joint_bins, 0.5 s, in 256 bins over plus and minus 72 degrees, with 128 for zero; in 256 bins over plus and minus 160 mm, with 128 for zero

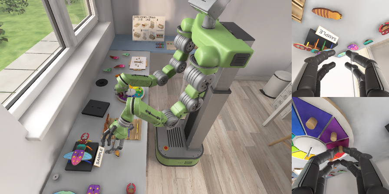R joints -32 9 46 60 82 150 109, 548 -66 50, 24 -49 -84, 90 43 1, 8, tips 18 -11 147, 18 13 147, -18 7 145, -18 -7 145. L joints 26 1 41 100 126 129 51, 529 457 154, 50 39 -77, -61 79 0, 25, tips 18 21 146, 18 -21 147, -18 -20 147, -18 20 147. Torso joints 571. Base. Camera 355 803 840, -1 -72 -70, -100 0 2

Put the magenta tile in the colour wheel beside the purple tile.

128 128 126 129 129 127 130 29 128 122 129 128 135 130 128 132 129 128 124 129 128 128 128 128 128 128 128 52 128 128 128 128 128 128 128 128 128 128 128 128 128 128 128 128
